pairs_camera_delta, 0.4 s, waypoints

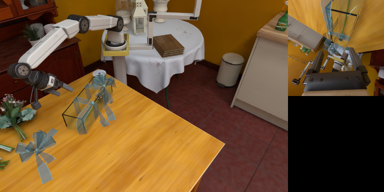R -338 -19 862, 50 36 79, -86 23 45, 68. Camera 761, 0 -76 -65

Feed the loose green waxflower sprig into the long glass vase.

done
